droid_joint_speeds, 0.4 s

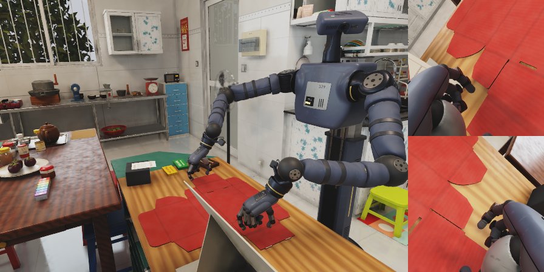R joints 75 39 -101 86 -132 52 -114, 611 -190 786, -10 0 -99, 99 1 -10, 40, tips 16 10 117, 15 87 119, 6 44 74, -10 40 66, -22 39 59. L joints 36 33 -36 82 46 -64 0, 612 226 785, -7 3 -100, -90 42 7, 43, tips 15 -7 120, 15 -87 120, 6 -44 74, -10 -40 66, -21 -39 59. Torso joints 679. Base. Camera 1054 769 1299, -42 -86 -29, -89 45 -3

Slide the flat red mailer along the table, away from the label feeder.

[-0.08, -0.05, -0.01, -0.12, -0.05, -0.09, 0.01, 0.55, -0.005, -0.001, 0.000, 0.000, 0.000, 0.000, 0.000, 0.000, 0.000, 0.000, 0.000, 0.000, 0.000, 0.000, 0.000, -0.02, -0.06, -0.02, -0.15, -0.02, 0.11, -0.07, 0.54, 0.000, 0.000, 0.000, 0.000, 0.000, 0.000, 0.000, 0.000, 0.000, 0.000, 0.000, 0.000, 0.000, 0.000, 0.000, 0.000, 0.000, 0.000, 0.000]
